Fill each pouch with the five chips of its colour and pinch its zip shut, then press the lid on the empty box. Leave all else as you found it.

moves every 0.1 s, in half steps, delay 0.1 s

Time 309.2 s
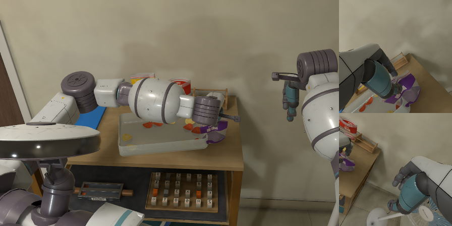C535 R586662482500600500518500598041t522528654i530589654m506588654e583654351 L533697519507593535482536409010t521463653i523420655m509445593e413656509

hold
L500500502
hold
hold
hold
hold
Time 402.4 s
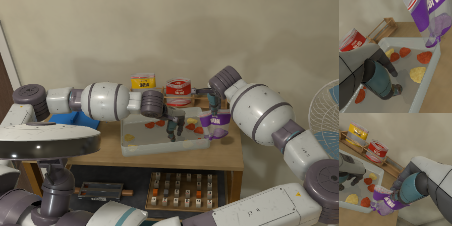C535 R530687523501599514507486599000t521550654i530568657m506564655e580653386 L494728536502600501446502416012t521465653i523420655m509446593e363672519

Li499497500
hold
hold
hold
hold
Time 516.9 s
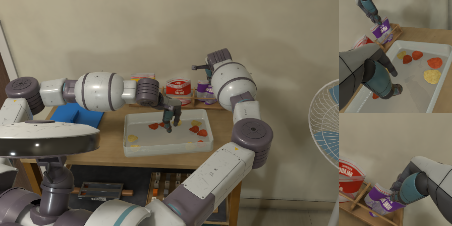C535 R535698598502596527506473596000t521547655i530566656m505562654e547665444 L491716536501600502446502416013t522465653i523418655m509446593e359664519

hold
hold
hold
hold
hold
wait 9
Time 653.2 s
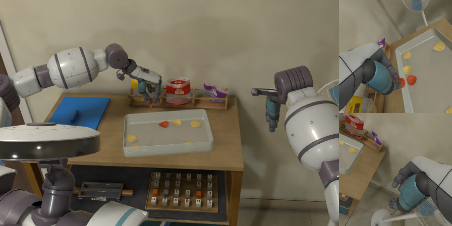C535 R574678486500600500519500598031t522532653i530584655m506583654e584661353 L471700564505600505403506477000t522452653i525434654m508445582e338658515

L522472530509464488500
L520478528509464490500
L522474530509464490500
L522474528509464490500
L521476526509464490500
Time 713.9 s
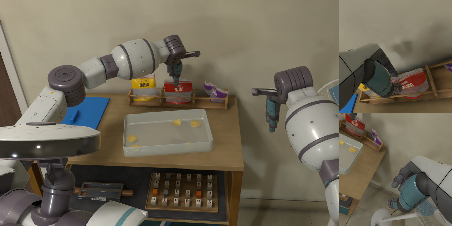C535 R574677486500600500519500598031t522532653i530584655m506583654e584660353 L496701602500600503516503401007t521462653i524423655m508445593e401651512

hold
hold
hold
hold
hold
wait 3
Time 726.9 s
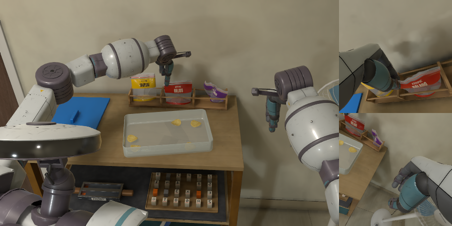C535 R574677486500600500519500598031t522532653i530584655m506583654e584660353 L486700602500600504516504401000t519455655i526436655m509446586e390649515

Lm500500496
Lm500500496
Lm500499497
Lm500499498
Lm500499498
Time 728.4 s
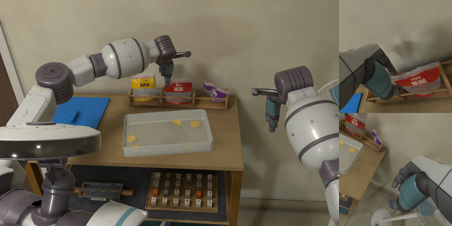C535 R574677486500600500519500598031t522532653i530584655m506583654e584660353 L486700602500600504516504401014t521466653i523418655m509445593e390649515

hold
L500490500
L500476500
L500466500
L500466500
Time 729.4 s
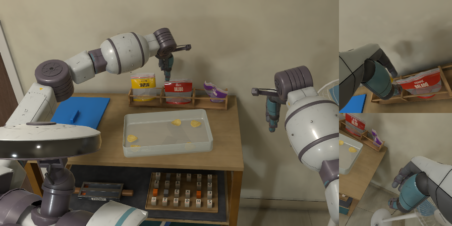C535 R574677486500600500519500598031t522532653i530584655m506583654e584660353 L487693602500600504516504401013t521465653i523418655m509446593e391646514

hold
hold
hold
hold
hold
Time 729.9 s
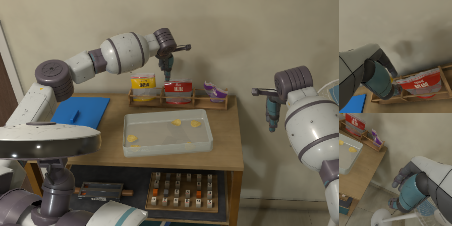C535 R574677486500600500519500598031t522532653i530584655m506583654e584660353 L487693602500600504516504401013t521465653i523418655m509446593e391646514

hold
hold
hold
hold
hold
hold
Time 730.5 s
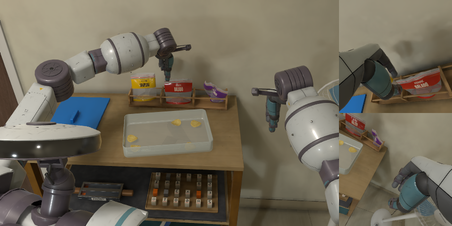C535 R574677486500600500519500598031t522532653i530584655m506583654e584660353 L487693602500600504516504401013t521465653i523418655m509446593e391646514

hold
hold
hold
hold
hold
hold
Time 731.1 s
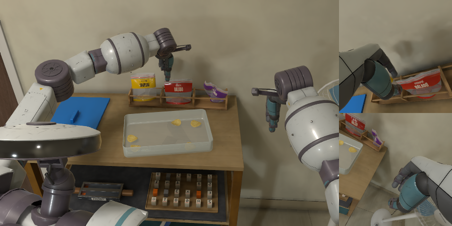C535 R574677486500600500519500598031t522532653i530584655m506583654e584660353 L487693602500600504516504401013t521465653i523418655m509446593e391646514

hold
hold
hold
hold
hold
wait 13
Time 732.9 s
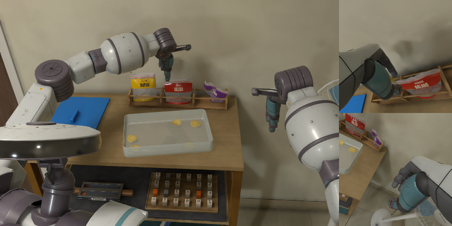C535 R574677486500600500519500598031t522532653i530584655m506583654e584660353 L487693602500600504516504401013t521465653i523418655m509446593e391646514

hold
hold
hold
hold
hold
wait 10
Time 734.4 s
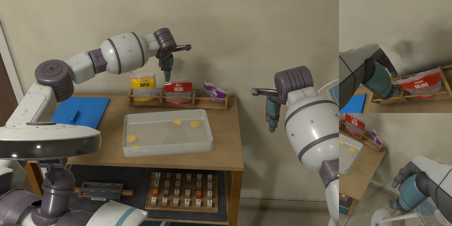C535 R574677486500600500519500598031t522532653i530584655m506583654e584660353 L487693602500600504516504401013t521465653i523418655m509446593e391646514

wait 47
L490500481500512500500
L483500461498526501500
L473498450498534501500e415490510
L474498444498536501500e416488506
L475498442498536501500
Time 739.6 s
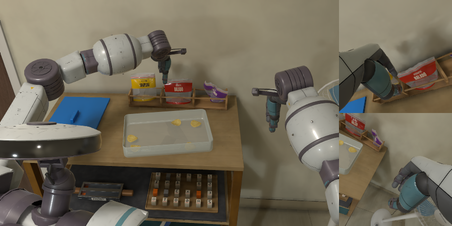C535 R574677486500600500519500598031t522532653i530584655m506583654e584660353 L484693595499600503500503400013t521465653i523418655m509446593e380645515

L477500443496538501500
L474502444496538501500
L474502444496538501500e430506499
L474500444496538501500e431504496
L475498442496538501500e435506495
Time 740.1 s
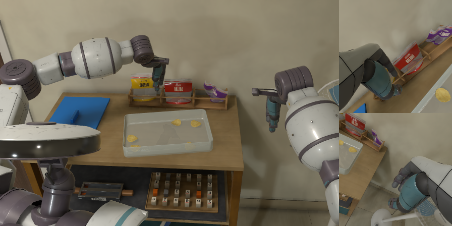C535 R575677486500600500519500598031t522532653i530584655m506583654e584660352 L477693580498600503466502406013t521465653i523418655m509446593e359645516

L475502442496538501500e441514496
L479498443496538501500e446512495
L477500443496536501500e450512494
L475500442496538501500e450510492
L474502444496538501500e454514493
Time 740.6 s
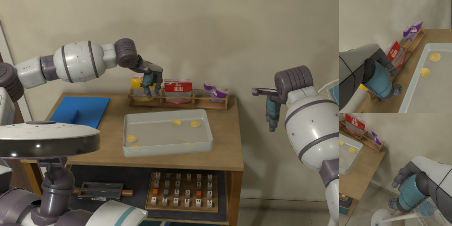C535 R574677486500600500519500598031t522532653i530584655m506583654e584659352 L471693564498600502436500423013t521465653i523418655m509446593e343647514

Re500504500 L476500445498538501500e457510492
L477498443498538501500
L475502442495538503500
L476496445496538501500
L474500444496538501500
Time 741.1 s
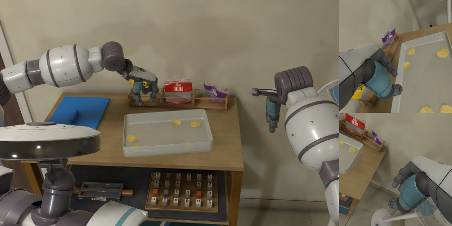C535 R575677486500600500519500598031t522532653i530584655m506583654e584660353 L465693549496600502414498450013t521465653i523418655m509446593e332651512

L475500442495536503500e473514493
L476500445495538503500e475510492
L479500452498538501500e480512497
L483502459498538501500e488512499
L487504468495538503500
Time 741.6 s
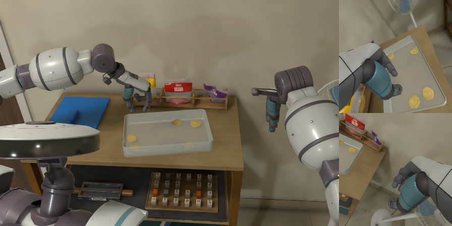C535 R574677486500600500519500598031t522532653i530584655m506583654e584660353 L458693535495600502402496482013t521465653i523418655m509446593e324655510

L488506474495536503500
L484526463498530501500
L481546452498522501500
L483574461498514501500e479530495
L490594481498510501500e488538499
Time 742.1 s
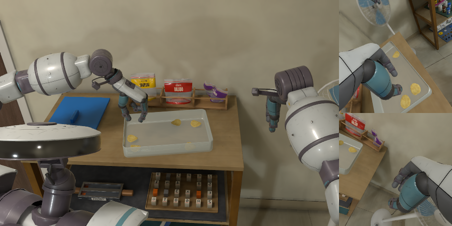C535 R575677486500600500519500598031t522532653i530584655m506583654e584660353 L454698524494600502401494512013t521465653i523418655m509446593e322660510

L497596495498510501500e496540501
L500582500498508501500
L502542500
L499518498500502500500
hold
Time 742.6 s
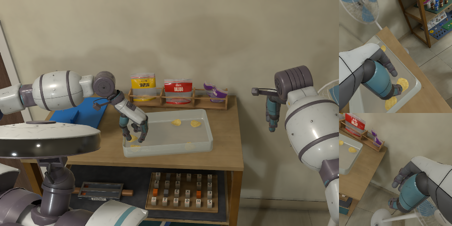C535 R575677486500600500519500598031t522532653i530584655m506583654e584660353 L453719522493600500402493519013t521465653i523418655m509446593e321669510

hold
hold
hold
hold
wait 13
L508524500
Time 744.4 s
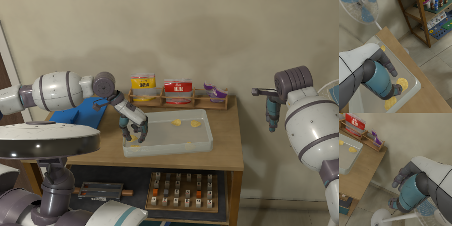C535 R574677486500600500519500598031t522532653i530584655m506583654e584660353 L453719522494600501402493520013t521465653i523418655m509446593e321669510

L515546499
L513548499
L506534499e501508502
L500518500
hold
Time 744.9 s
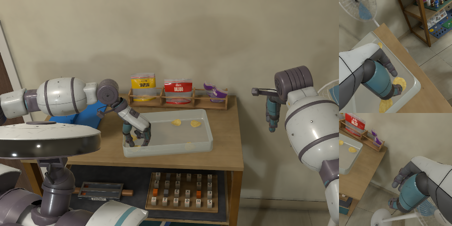C535 R575678486500600500519500598031t522532653i530584655m506583654e584661353 L455728522494600501402494520013t521465653i523419655m509446593e322673511

hold
hold
hold
hold
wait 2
L498500501499500496500
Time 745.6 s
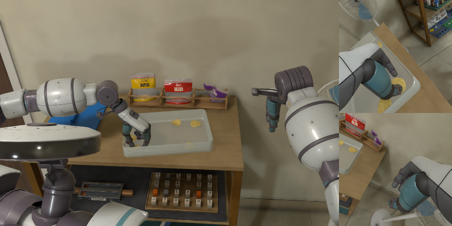C535 R574677486500600500519500598031t522532653i530584655m506583654e584661353 L455728522494600501402494520013t521465653i523418655m509446593e322673511

L494500501498500491500t500496500i500504500
L492500500
L494498501t500496500i500504500
L496498501t500497500i500504500
L496500501t500497500i500504500
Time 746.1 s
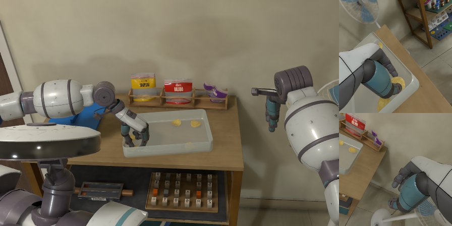C535 R574677486500600500519500598031t522532653i530584655m506583654e584661353 L454728522498600500402498520007t521462653i523422655m509446593e319674510

L496500501t500497500i501505500
L496500501t500497500i501505500
L496500501t500496500i501505500
L496500501i500505500
Lt500496500i500505500
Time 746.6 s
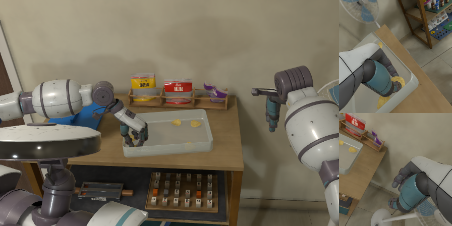C535 R574677486500600500519500598031t522532653i530584655m506583654e584661353 L453728522498600500402498520000t521457653i525429655m509446593e318674509

L498498500t500496500i501505500
L500496500t500496500
L500494500t500499500i500503499m500500499
L500494500t500497499i500505498m500500496
L500492500
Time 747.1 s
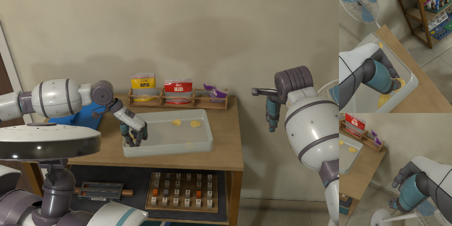C535 R574677486500600500519500598031t522532653i530584655m506583654e584661353 L452727522498600500402498520000t521453653i525434655m509446593e318674509

L506486499t501494498i501506498m500500496
L511474498i501505499m500500496
L511454498m500500496
L506434499m500500496e506468501
L502420499e506462501
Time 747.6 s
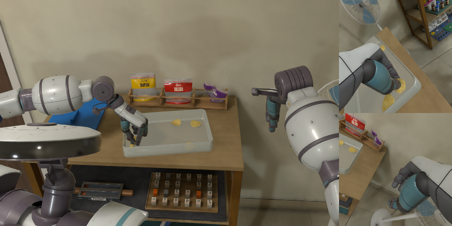C535 R575677486500600500519500598031t522532653i530584655m506583654e584661353 L454721522498600500402498520000t521452653i525435655m509446586e319672510

L500416500m500499497e502460499
Re501500496 L500448500e506480501
Le502492500
hold
hold
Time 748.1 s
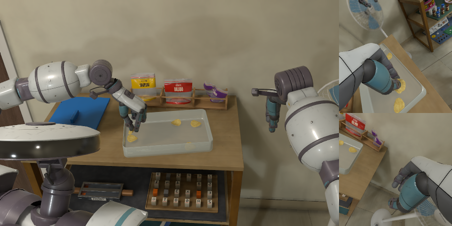C535 R574678486500600500519500598031t522532653i530584655m506583654e584660353 L454706522498600500402498520000t521453653i525435655m509445582e321665510

hold
hold
hold
L500500500
hold
hold
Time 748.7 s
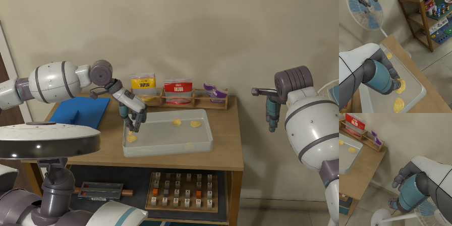C535 R574677486500600500519500598031t522532653i530584655m506583654e584660353 L454705522498600500402498520000t521453653i525435655m509445582e321665510

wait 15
Lt502495499
hold
hold
hold
hold
hold
hold
hold
L500494525503488497500
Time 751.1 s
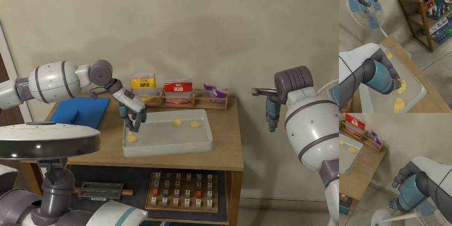C535 R574677486500600500519500598031t522532653i530584655m506583654e584660353 L454706522498600500402498520000t522453653i525435655m509445582e321665510

L500486549506474493500
L499482564506466493500
L498482567506466493500e485484492
L499480570506464491500
L501480570508464492500
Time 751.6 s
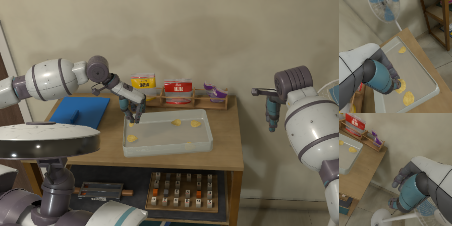C535 R574677486500600500519500598031t522532653i530584655m506583654e584660353 L454702534502600503400502498000t522453653i525435655m509445582e318663509

L499482570508464492500
L501482570508464492500
L499482570508464492500e499482498
L499480570508464492500
L501478570508462492500
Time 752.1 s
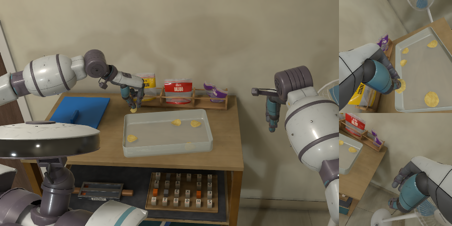C535 R574677486500600500519500598031t522532653i530584655m506583654e584659352 L454697554507599510407510465000t522453653i525435655m509445582e317660508

L502482568508462492500
L502482568508464492500
L501482570508464492500e519488507
L501480570508464492500
L502480568508464492500
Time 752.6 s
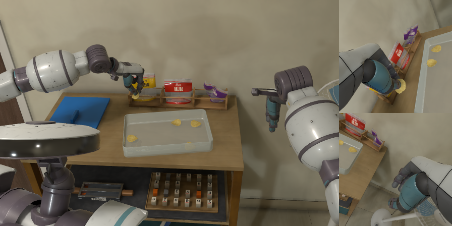C535 R574677486500600500519500598031t522532653i530584655m506583654e584660353 L455692573509598518425519437000t522453653i525435655m509445582e321657509

L501482562510464492500
L501486554510462494500
L502488544508462494500e531492510
L503490540508464492500e535492510
L503486563508466494500e542496512
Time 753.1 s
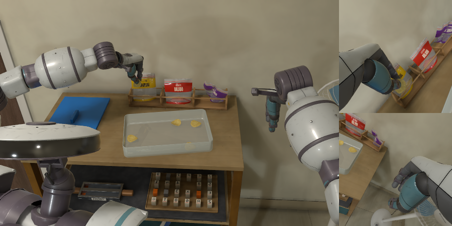C535 R574677486500600500519500598031t522532653i530584655m506583654e584660353 L455688589508596527451528417000t522453653i525435655m509445582e329656512

L503482587508470494500e558494516
L503482597506470493500e562492515
L503484597508468494500e565498514
L502494583508468494500e567502514
L502506566507472496500e555504509
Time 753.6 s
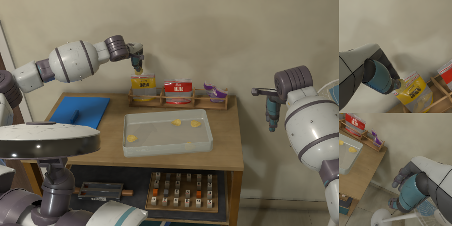C535 R574677486500600500519500598031t522532653i530584655m506583654e584660353 L455683613505594534482535408000t522453653i525435655m509445582e346655516

L502524542505482497500
L502544519
L499556506
L500546502
L502528500502500500500
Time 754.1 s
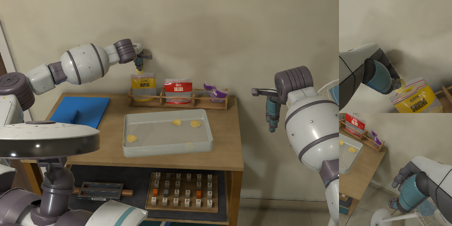C535 R574677486500600500519500598031t522532653i530584655m506583654e583659352 L455691621503593537493537407000t522453653i525435655m509445582e351659517

hold
L500500498
hold
hold
hold
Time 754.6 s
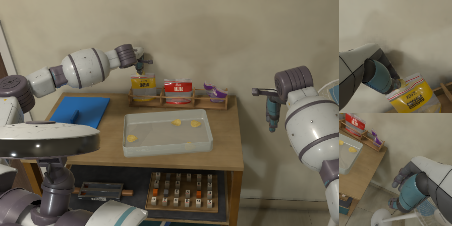C535 R574677486500600500519500598031t522532653i530584655m506583654e584659352 L455694621503593537493538408000t522453653i525435655m509445582e351661518

hold
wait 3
Li500503499
Lt501498500i500501500
Lt500501500i500499500
hold
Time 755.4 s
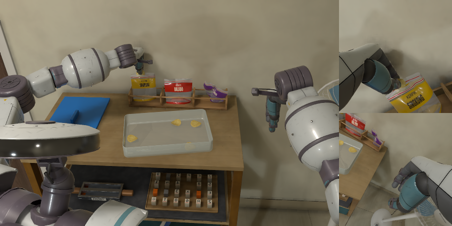C535 R574677486500600500519500598031t522532653i530584655m506583654e583659352 L455695621503593537493537408000t522453654i525434655m509445582e351661518

hold
Lt500500499i499497501
Lt500502499i499493501
Lt500506499i498485501m500500503
Lt500509500i498482501m500501506
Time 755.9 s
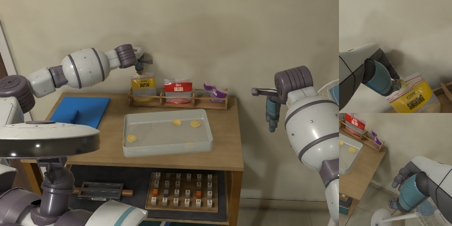C535 R574677486500600500519500598031t522532653i530584655m506583654e583659352 L455695621503593537493537408000t521458653i524431656m509445583e351661518

Lt500510500i498486499m500500507
Li499494499m500500506
Lt500503500i500499499m500501504
Lt500500501m500500502
Lt500499501m500500502
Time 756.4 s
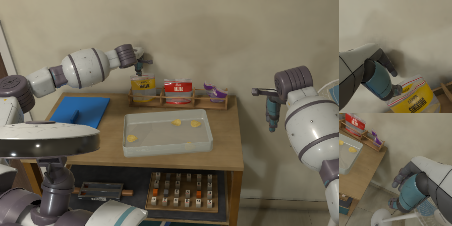C535 R574677486500600500519500598031t522532653i530584655m506583654e583659352 L455695621503593537493537408014t521467653i523418655m509446591e351661518

hold
Lt500499500
L500498500
L504478493500502500500e497480497
L510456484498506500500
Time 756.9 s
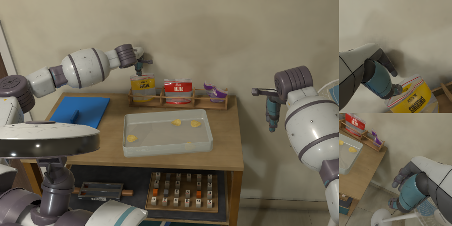C535 R574677486500600500519500598031t522532653i530584655m506583654e584659352 L455694621503593537493537408013t521466654i523418655m509446593e351661518

L519458464494516499500
L530478445492528498500
L537498433490534498500
L543506424490534498500e474498496
L544510422490532500500
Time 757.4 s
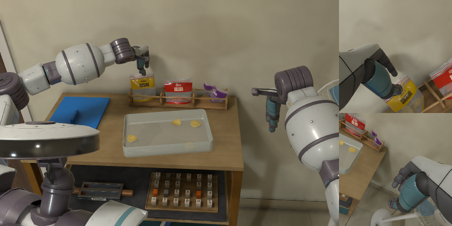C535 R574677486500600500519500598031t522532653i530584655m506583654e584660352 L463688607511595531474533409013t521466654i523418655m509446593e346658517

L543512424490532500500
L547514419488532497500
L550520411488530497500e496512501
L553520408490530498500e498506500
Re500498502 L555520408490530498500e502506500
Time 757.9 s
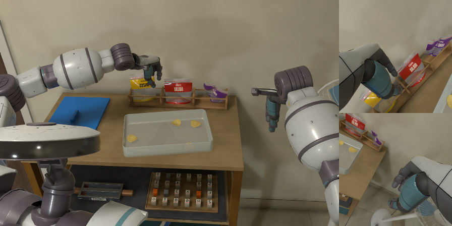C535 R574677486500600500519500598031t522532653i530584655m506583654e584660353 L477693582520597517447525419013t521466654i523418655m509446593e342660516

L556516407490530498500
L554526406488530499500
L555518408490530498500
L553520408490530498500e519512505
L554520406490530498500e528508505
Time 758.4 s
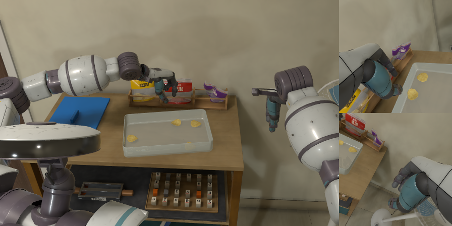C535 R575677486500600500519500598031t522532653i530584655m506583654e584660353 L491697559524597505429521433013t521466654i523418655m509446593e345662517

L556518407490530498500e532510506
L555518408490530498500
L553524410490528500500
L547518427488532497500
L534516444488534497500
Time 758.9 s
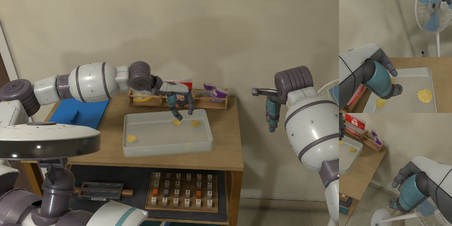C535 R575677486500600500519500598031t522532653i530584655m506583654e584660353 L505702534524597491413517453013t521466654i523418655m509446593e353666518

L531530448490526498500e530526503
L535552443494518499500e528526503
L527568455496512499500
L514574477496508499500
L503548495498504500500
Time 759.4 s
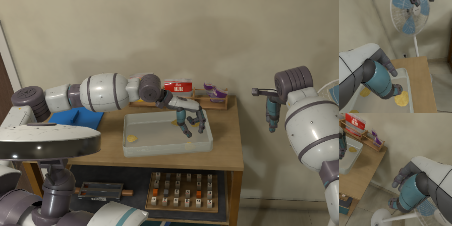C535 R575677486500600500519500598031t522532653i530584655m506583654e584661353 L513714520522596481406516470013t521466654i523418655m509446593e361674519

hold
L500500500
hold
hold
hold
